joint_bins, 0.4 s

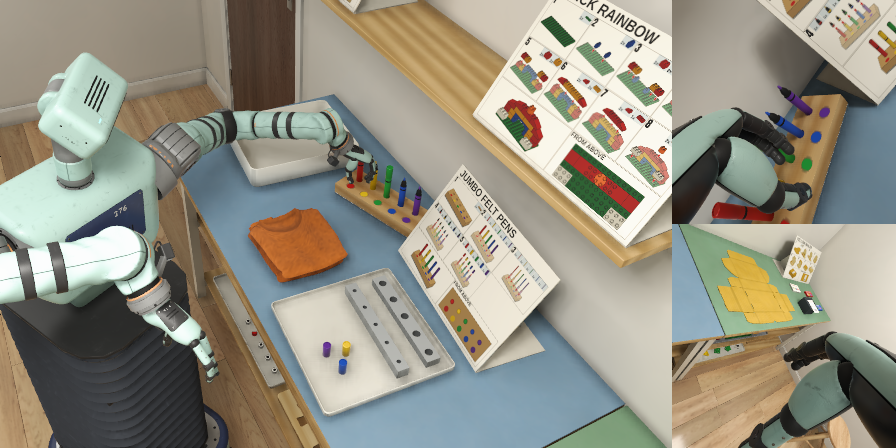R joints 138 71 -104 114 -110 81 -131, 478 -144 1187, 0 0 -100, 100 0 0, 81, tips 13 -10 103, 18 89 104, 3 90 105. L joints -28 58 47 108 75 -91 64, 276 662 941, 0 1 -100, -63 -77 0, 32, tips 12 -17 104, 18 -62 106, 3 -61 105. Torso joints 246. Base. Camera 1005 -553 2064, -41 62 -67, 81 58 5

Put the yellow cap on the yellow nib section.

128 128 128 128 128 128 128 255 128 128 128 128 128 128 128 128 128 147 134 88 162 115 120 162 100 128 128 128 128 128 128 128 128 128 127 128 128 128
